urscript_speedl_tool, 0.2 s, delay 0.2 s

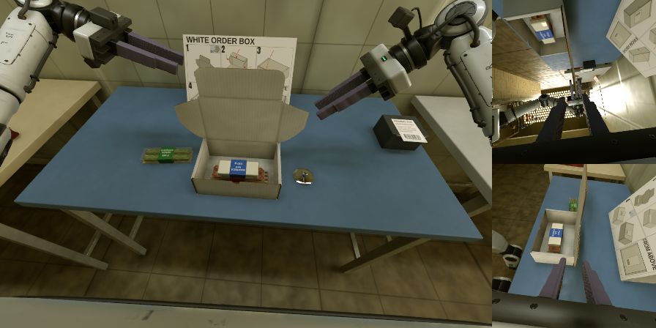R 196 301 420, -68 73 7, 12 2 99, 34. L -161 201 453, 94 34 -8, 9 0 100, 34. Base. Head 3 52. Camera 527, 0 78 62, 100 0 0

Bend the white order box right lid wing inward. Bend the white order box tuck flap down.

speedl(in_tool([0.002, 0.000, -0.002, 0.00, 0.00, 0.00]), a=5) # right
rq_move(187) # right
speedl(in_tool([0.005, 0.001, 0.003, 0.00, 0.00, 0.00]), a=5) # left
rq_move(187) # left
set_base([0.000, 0.000, 0.00])
set_head([0.00, 0.00])
